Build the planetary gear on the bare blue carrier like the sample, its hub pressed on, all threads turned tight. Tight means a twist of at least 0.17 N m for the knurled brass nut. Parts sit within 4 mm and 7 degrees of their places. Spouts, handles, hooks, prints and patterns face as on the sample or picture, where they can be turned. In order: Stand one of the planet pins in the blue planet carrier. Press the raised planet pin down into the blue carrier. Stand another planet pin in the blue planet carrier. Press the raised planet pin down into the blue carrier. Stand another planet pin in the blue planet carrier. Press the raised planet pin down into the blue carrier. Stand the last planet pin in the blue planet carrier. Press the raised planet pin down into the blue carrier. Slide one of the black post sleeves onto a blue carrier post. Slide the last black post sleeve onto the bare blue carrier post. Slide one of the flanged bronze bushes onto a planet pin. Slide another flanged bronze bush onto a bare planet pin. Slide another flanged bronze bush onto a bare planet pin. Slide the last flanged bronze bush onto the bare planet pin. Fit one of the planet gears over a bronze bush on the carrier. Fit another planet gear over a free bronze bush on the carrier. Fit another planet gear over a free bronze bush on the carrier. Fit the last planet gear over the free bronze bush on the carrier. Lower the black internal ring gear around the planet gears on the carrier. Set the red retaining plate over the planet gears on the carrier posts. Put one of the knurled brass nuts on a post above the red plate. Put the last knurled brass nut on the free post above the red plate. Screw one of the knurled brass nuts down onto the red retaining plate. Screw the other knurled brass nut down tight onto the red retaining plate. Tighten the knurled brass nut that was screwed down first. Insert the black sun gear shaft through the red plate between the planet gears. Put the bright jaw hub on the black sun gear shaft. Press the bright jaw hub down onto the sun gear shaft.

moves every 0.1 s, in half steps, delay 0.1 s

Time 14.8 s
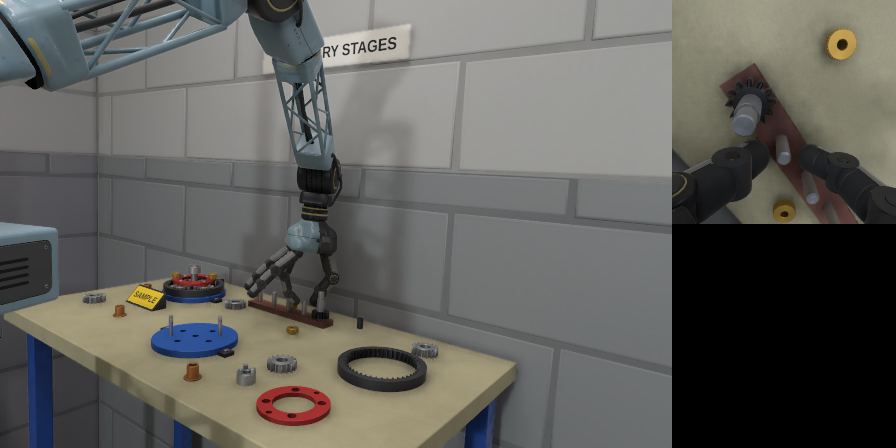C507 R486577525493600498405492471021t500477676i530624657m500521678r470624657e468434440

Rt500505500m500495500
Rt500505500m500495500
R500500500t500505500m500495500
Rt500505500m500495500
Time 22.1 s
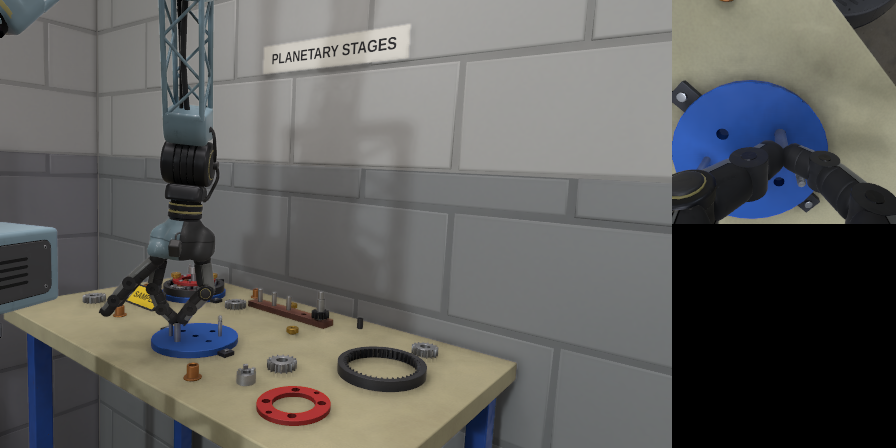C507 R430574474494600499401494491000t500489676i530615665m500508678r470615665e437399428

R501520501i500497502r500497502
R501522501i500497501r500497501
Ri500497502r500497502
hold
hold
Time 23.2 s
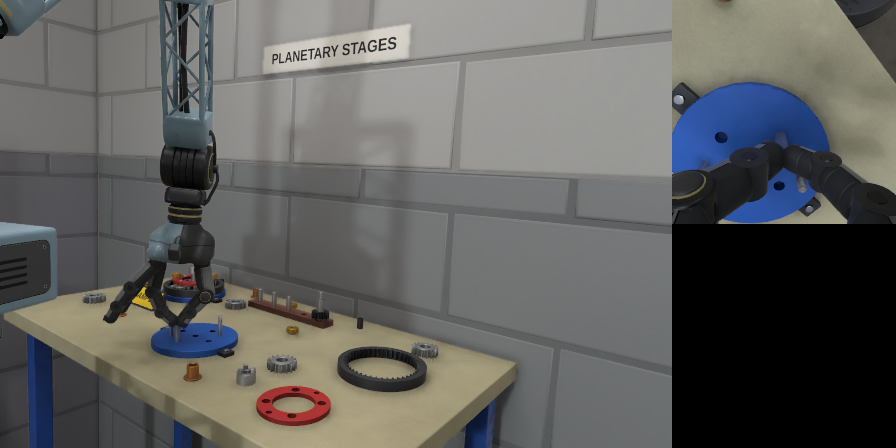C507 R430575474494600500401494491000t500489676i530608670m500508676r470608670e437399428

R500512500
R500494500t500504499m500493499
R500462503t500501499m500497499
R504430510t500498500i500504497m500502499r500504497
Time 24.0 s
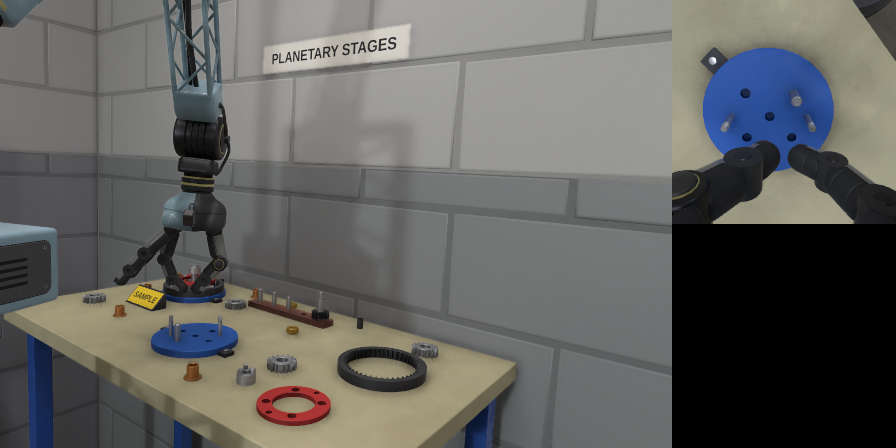C507 R435560488493600499401493491012t500482676i530621660m500517678r470621660e438396421

R541500606
R541508606i500502498r500502498
R541512606501500501500i500504496r500504496
R541512606
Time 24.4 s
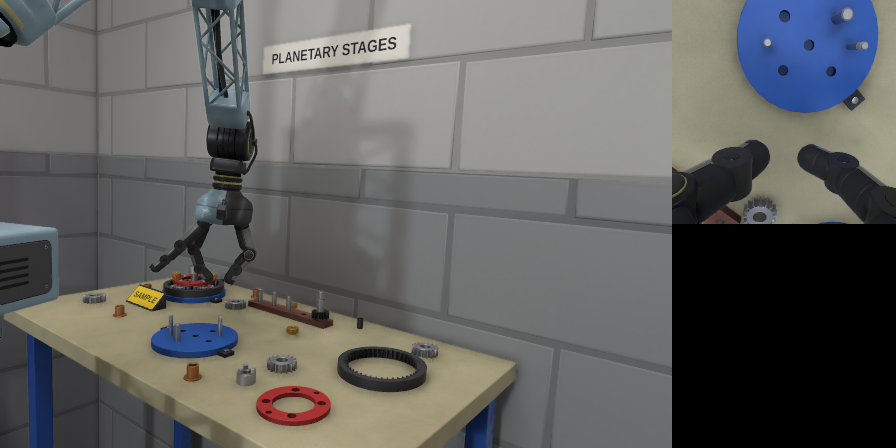C507 R444561510492600499401492491022t500476676i530621660m500521678r470621660e445407432

R541514606
R539518605i500505496r500505496
R538520601
R537522596i500503497r500503497
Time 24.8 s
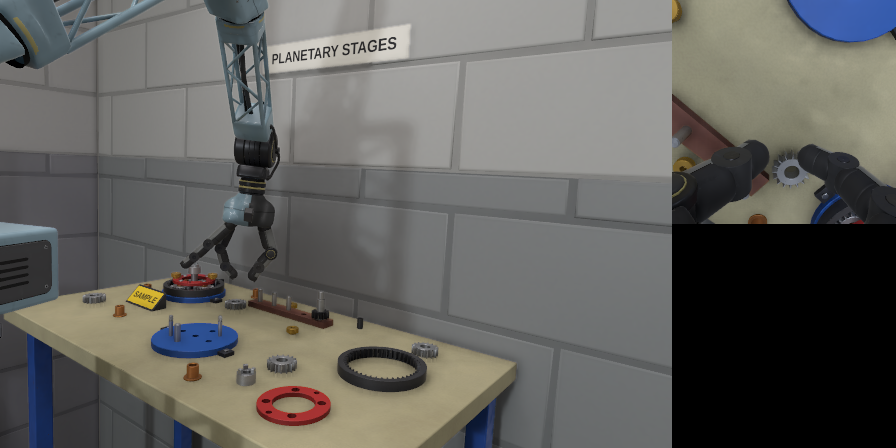C507 R452565532492600498401492491022t500476676i530624657m500521678r470624657e450421444

R532522582
R526522563
R517518542503502500500
R510514523
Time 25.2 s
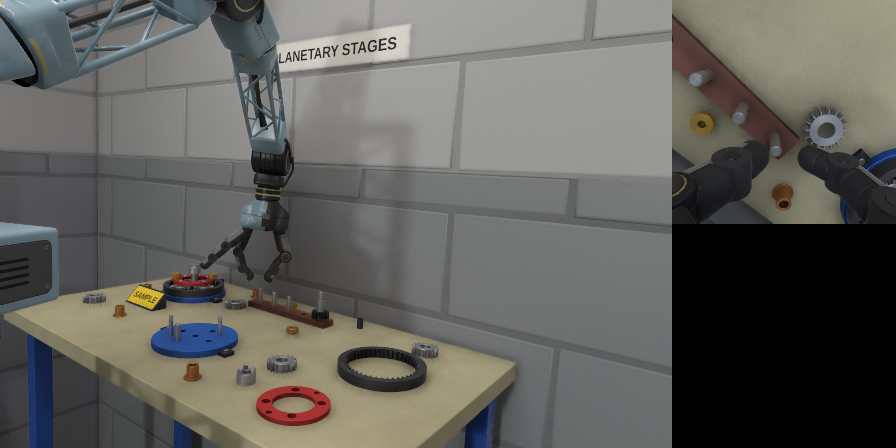C507 R458569546492600499401492492022t500476676i530625657m500521678r470625657e452433453

R504508510
hold
hold
hold
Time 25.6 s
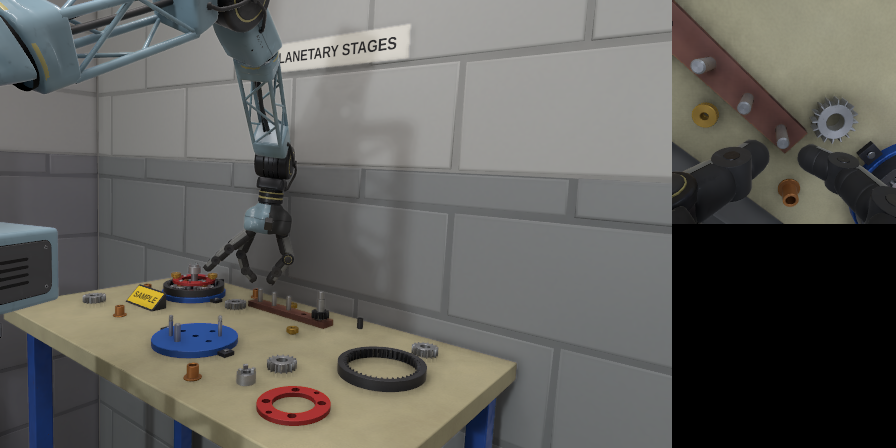C507 R458570547492600499401492492022t500476676i530625656m500521678r470625656e452434454

R500516500
R499532499
R497538500
R499532501t500502500m500499500
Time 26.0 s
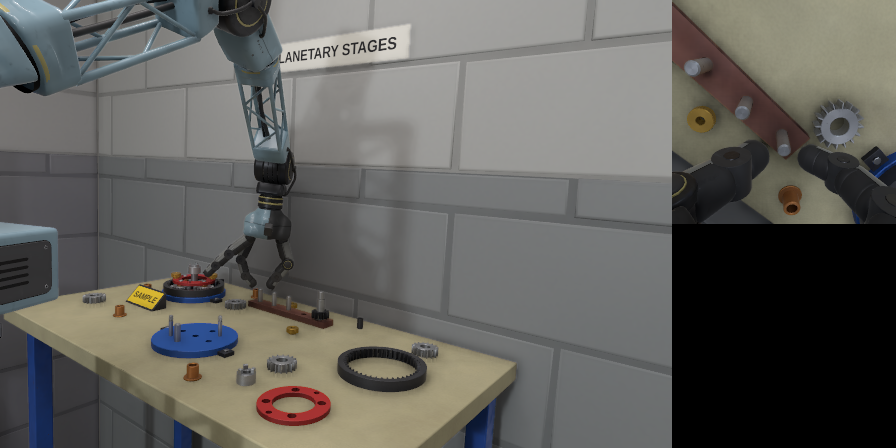C507 R458575547492600499401492492022t500476676i530625656m500521678r470625656e453437455

R500520500t500505500m500496500
R500510500
Rt500505500m500496500
Rt500505500m500496500
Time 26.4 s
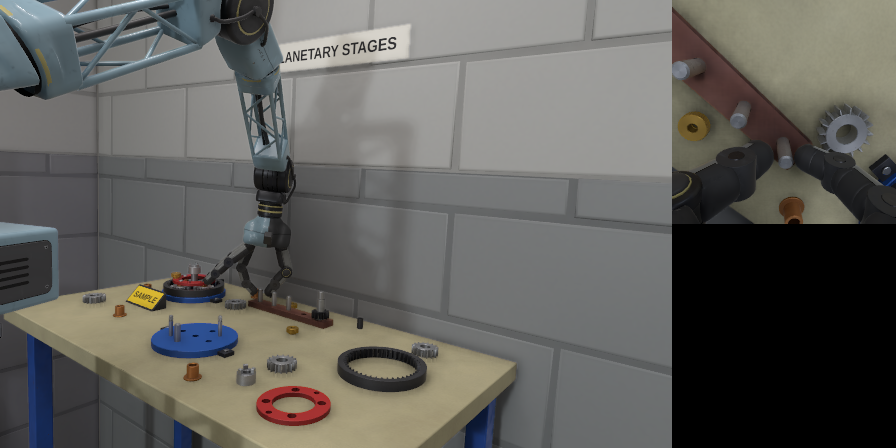C507 R458578547492600500401492492014t500481676i530625656m500517678r470625656e453439456

Rt500505500m500496500
Rt500505500m500496500
Rt500501499i500499501m500498499r500499501
Rt500504498i500496503m500493497r500496503
Rt500507497i500493506m500488495r500493506
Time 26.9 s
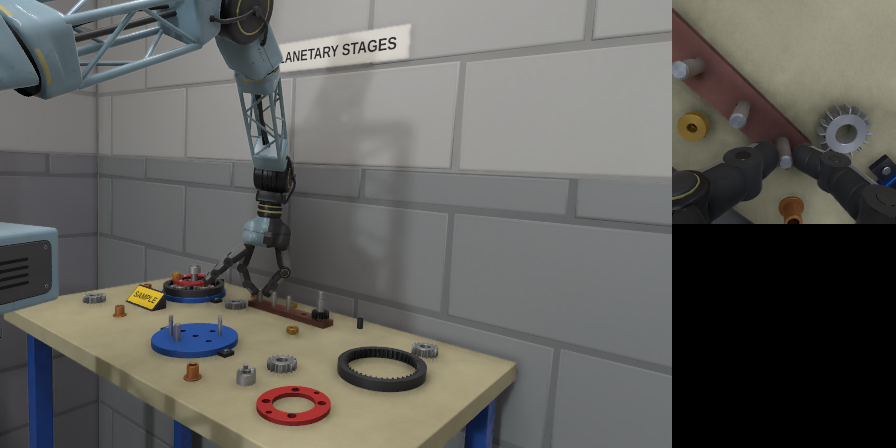C507 R458578547492600500401492492009t500484676i530625657m500516678r470625657e453439456

Rt500508497i500493506m500488495r500493506
Ri500492506m500488495r500492506
R500496500t500508497i500492506r500492506
R500490500i500492506r500492506
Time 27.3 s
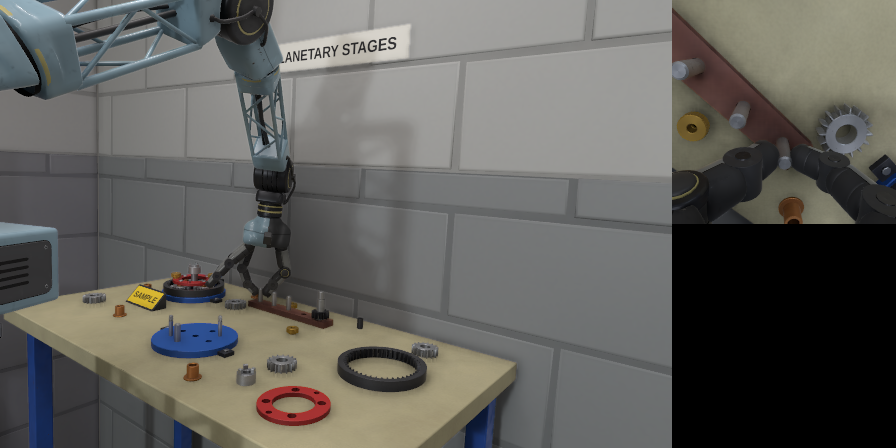C507 R458578547492600500401492492007t500484676i530616664m500514677r470616664e453438456

R500486500i500492505r500492505
R500482500i500492505r500492505
R500474500i500492505r500492505
R497464494i500492505r500492505
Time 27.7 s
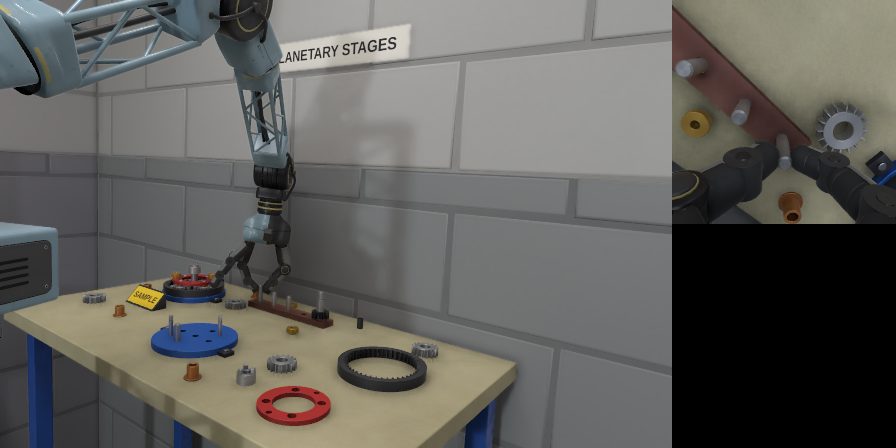C507 R458575547492600500401492492007t500484676i530606671m500514677r470606671e453436455

R484458465499502499500i500493504r500493504
R467458435499506499500
R457468412500508500500
R452484400501510501500
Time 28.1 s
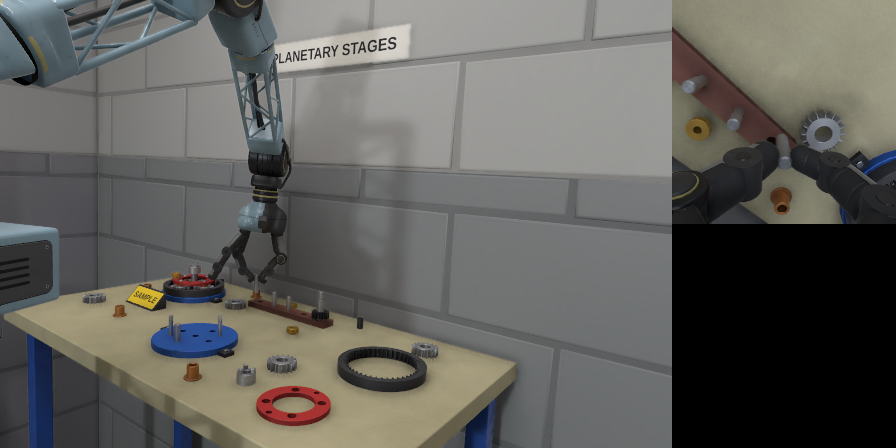C507 R453567539493600500400493495007t500484676i530599675m500514677r470599675e449423447

R452498397499510501500
R449502397499510501500
R448508399499510501500
R450514399499510501500
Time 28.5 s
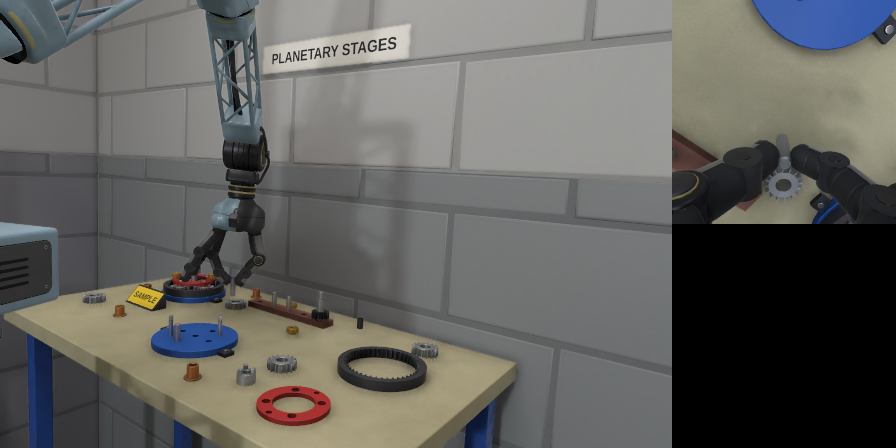C507 R445566520493600501400493501007t500484676i530598675m500514677r470598675e445413439

R452518400499510501500
R452520403499510501500
R457522415499508501500
R465524432499506501500
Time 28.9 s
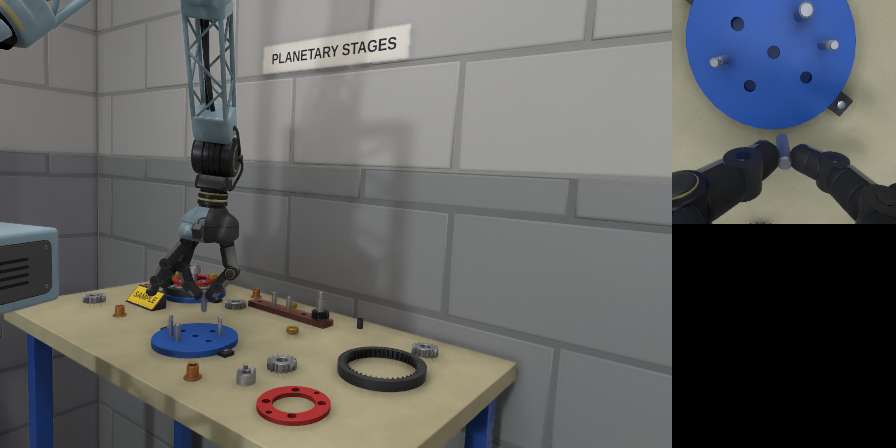C507 R433570496492600502401492510007t500484676i530598675m500514677r470598675e438403432

R478522455499504501500
R488518475
R496510490
R499504499500500500500
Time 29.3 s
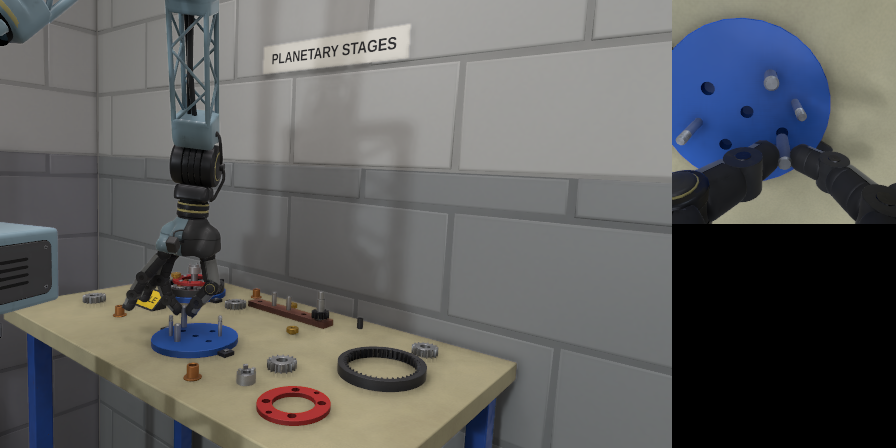C507 R429575488492600502401492512007t500484676i530598675m500514677r470598675e437403433

R500500500
hold
Rt500511495m500484493
R500502500499500499500t500519491i500501499m500471486r500501499
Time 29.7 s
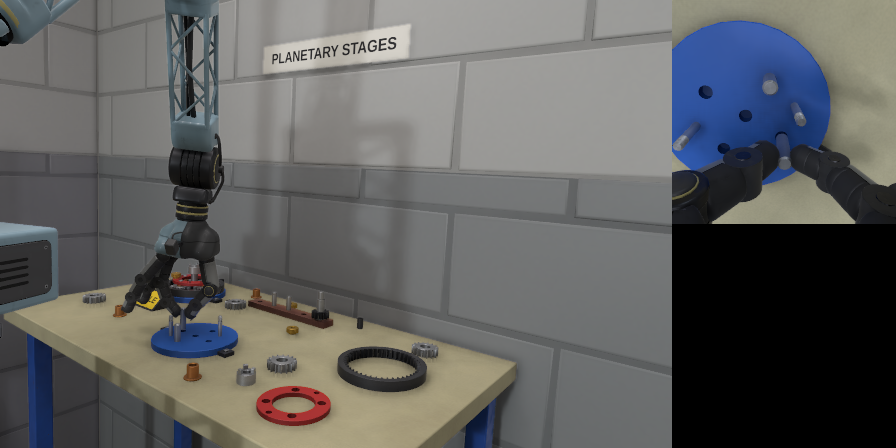C507 R429575488492600502401492512006t500485676i530598675m500514677r470598675e437403433

R499504501497502497500t500527486m500461477
R499506501i500499500m500461476r500499500
R500508500499500499500t500527486i500497501r500497501
R501508499
